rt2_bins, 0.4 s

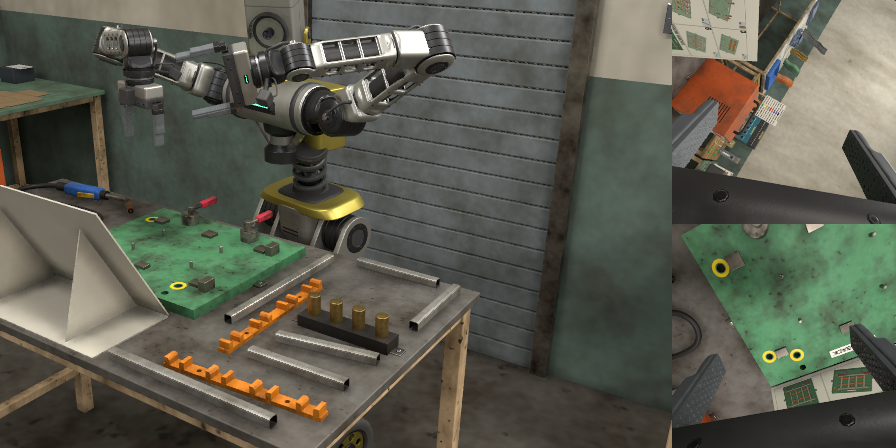R 397 -69 277, 0 0 -100, 0 100 0, 110. L 462 208 439, 77 -61 -21, 31 7 95, 110. Base. Camera 1321 1393 726, -68 -63 -36, -69 73 2

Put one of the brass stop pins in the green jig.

0 128 128 128 128 128 128 0 109 156 66 201 148 108 0 128 128 128
